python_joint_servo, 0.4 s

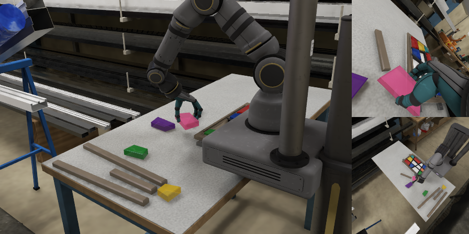R joints -17 36 -10 110 -25 61 147, 396 -39 68, 1 0 -100, -52 -86 -1, 51, tips 13 7 105, 18 70 105, 3 71 105. Torso joints 581. Base. Camera -332 887 575, 59 -70 -39, -77 -63 -4
arm.servo_j([-0.300, 0.632, -0.171, 1.919, -0.439, 1.068, 2.561])
arm.gripper.move(0.051)
arm.move_thumb(0.013, 0.007, 0.105)
arm.move_index(0.018, 0.070, 0.105)
arm.move_middle(0.003, 0.071, 0.105)
torso.move(0.581)
base.move(0.000, 0.000, 0.000)

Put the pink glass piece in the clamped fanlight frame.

arm.servo_j([-0.053, 0.616, -0.318, 1.987, -0.121, 1.151, 2.719])
arm.gripper.move(0.036)
arm.move_thumb(0.012, 0.021, 0.104)
arm.move_index(0.018, 0.062, 0.104)
arm.move_middle(0.003, 0.066, 0.104)
